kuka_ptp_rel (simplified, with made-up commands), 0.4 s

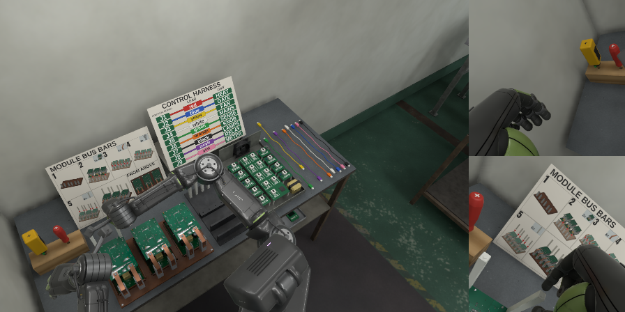R joints 114 27 -112 85 72 -83 96, 608 -185 225, 5 -1 -100, 79 -61 5, 11, tips 15 28 124, 15 65 125, 6 43 74, -10 40 66, -21 39 60. L joints 119 23 -86 85 80 -95 68, 539 79 380, 0 0 -100, -99 -14 0, 65, tips 15 -6 124, 21 -87 125, 4 -87 125, -13 -87 122, -28 -90 109. Torso joints 400. Base. Camera 92 278 1339, 13 -62 -78, -96 -27 5

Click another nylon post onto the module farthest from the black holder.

R: PTP_REL {A1 1.40, A2 -0.09, A3 1.38, A4 2.25, A5 0.94, A6 -2.56, A7 1.18}
R: GRIP(10.5)
L: PTP_REL {A1 -0.03, A2 -0.04, A3 -0.02, A4 -0.10, A5 -0.01, A6 0.03, A7 -0.05}
L: GRIP(65.8)
